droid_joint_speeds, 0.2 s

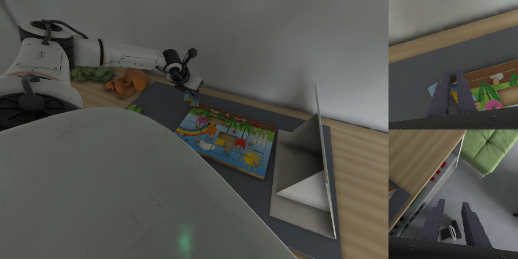R joints 102 63 -74 132 -82 108 98, 360 -271 305, 22 -12 -97, -49 -87 0, 34. L joints 65 86 -87 90 -116 38 41, 505 608 87, 54 22 -82, 37 -93 -1, 12. Torso joints 382. Base. Head 55 47. Camera 116 65 570, 39 56 -73, 82 -57 0

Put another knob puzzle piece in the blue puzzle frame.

[0.00, 0.00, 0.00, 0.00, 0.00, 0.00, 0.00, 0.73, -0.09, 0.01, 0.07, 0.75, -0.56, 0.22, 0.56, 1.00, 0.000, 0.000, 0.000, 0.00, 0.00, 0.00]
